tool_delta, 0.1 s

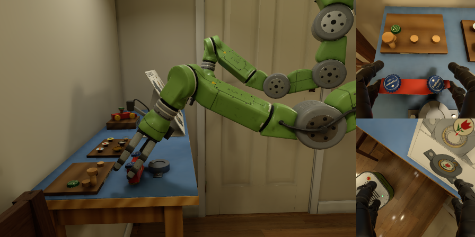R 87 169 994, -25 95 -16, -60 -2 80, 126, tips 18 -74 147, 18 74 147, -18 74 147, -18 -74 147. L -134 240 576, -61 79 1, 1 0 100, 109, tips 18 63 147, 18 -62 147, -18 -64 146, -18 64 146. Base. Camera 288, -1 23 97, 100 3 0

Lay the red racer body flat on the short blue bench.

R500500500t500500500i500500500r500500500 L503500503500483500501t500500500i500500500m500519502r500480502 B500500500
